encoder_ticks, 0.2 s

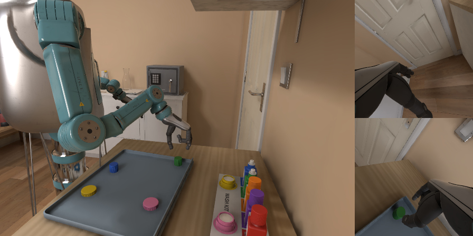R joints 6 24 -27 119 -8 -87 55, 409 -228 84, 0 0 -100, 92 -39 0, 31, tips 15 15 124, 15 78 126, 6 43 74. L joints -25 52 -4 117 21 -44 35, 335 368 43, 0 0 -100, -100 0 0, 96, tips 15 12 123, 21 -106 124, 4 -106 125. Torso joints 381. Base. Camera 111 -915 419, 37 89 -28, 93 -38 2
2111,2324,1740,3402,1955,1063,2674,31,15,15,124,15,78,126,6,43,74,1767,2636,1999,3383,2287,1542,2446,96,15,12,123,21,-106,124,4,-106,125,381,0,0,2048

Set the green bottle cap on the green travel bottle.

2097,2327,1734,3376,1955,1113,2675,30,15,15,124,16,79,126,6,43,74,1767,2636,2000,3383,2287,1542,2446,96,15,12,123,21,-106,124,4,-106,125,381,0,0,2048
